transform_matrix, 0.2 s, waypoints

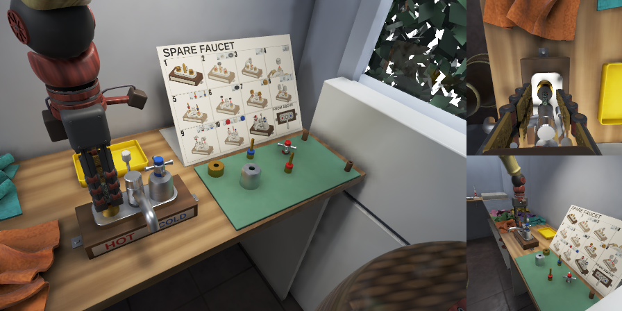R 440 385 975, 0 0 -100, 93 36 0, 40. Camera 57 256 1350, 76 -20 -62, -19 -98 9
matrix: -0.362 0.932 0.002 0.440 0.932 0.362 -0.004 0.385 -0.004 0.001 -1.000 0.975; gripper: 0.040

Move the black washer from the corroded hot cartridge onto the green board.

matrix: -0.362 0.932 0.004 0.441 0.932 0.362 -0.003 0.386 -0.004 0.002 -1.000 0.966; gripper: 0.022
